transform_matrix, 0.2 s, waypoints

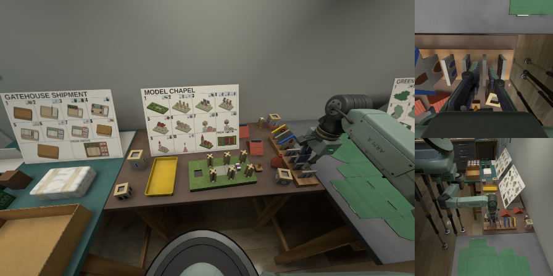R 536 -414 907, 0 0 -100, -100 0 0, 18. Base. Head -5 43. Camera 239 -7 1345, 73 -7 -68, -9 -100 0
matrix: 0.000 -1.000 -0.001 0.536 -1.000 0.000 0.001 -0.414 -0.001 0.001 -1.000 0.907; gripper: 0.018
base: 0.000 0.000 0.000
head: -0.089 0.746

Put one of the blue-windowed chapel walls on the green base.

gripper: 0.000
